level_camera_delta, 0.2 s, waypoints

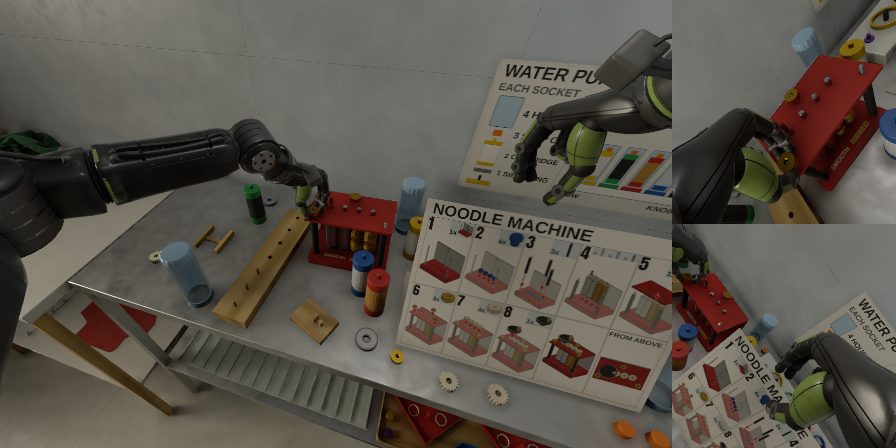R 267 222 312, 0 100 0, -16 0 99, 34, tips 15 22 125, 24 72 126, 7 71 125, -10 40 66, -22 39 59. L -51 415 484, 1 100 0, -59 1 -80, 19, tips 15 -29 124, 24 -62 125, 7 -63 125, -10 -42 56, -22 -41 51. Base. Head 1 43. Camera 1403, 0 69 73, 100 0 0

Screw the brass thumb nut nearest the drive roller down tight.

R500499500500500500501t500499500m500500500r500500501l501499500 L500500501499470500504t500503500i500497500m500497500r500500500l500500500 B500500500
